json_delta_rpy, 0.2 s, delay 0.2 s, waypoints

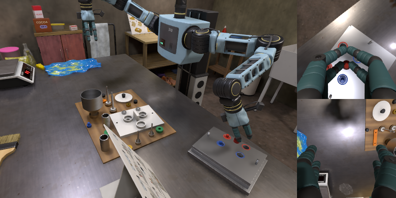R 525 -169 335, 0 0 -100, 0 100 0, 112, tips 19 -66 131, 19 66 131, -19 66 131, -19 -66 131. L 138 625 117, -40 29 -87, 58 82 0, 0, tips 18 7 130, 19 -6 130, -19 -12 132, -19 12 131. Base. Camera 695 910 578, -39 -75 -53, -90 44 4

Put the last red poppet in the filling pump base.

{"right": {"position": {"x": 0.1, "y": -0.5, "z": -0.3}, "rotation": {"roll": 0.0, "pitch": -0.1, "yaw": 0.0}}, "left": {"position": {"x": -47.7, "y": 17.6, "z": -17.6}, "rotation": {"roll": 0.1, "pitch": 0.3, "yaw": 9.0}, "thumb": {"thumb_x": 0.0, "thumb_y": -2.0, "thumb_z": -1.0}, "index": {"index_x": 0.0, "index_y": 2.8, "index_z": -1.2}, "middle": {"middle_x": 0.0, "middle_y": 7.5, "middle_z": -3.2}, "ring": {"ring_x": 0.0, "ring_y": -7.3, "ring_z": -3.2}}, "base": {"forward": -0.5, "left": -0.2, "turn_left": 0.0}}
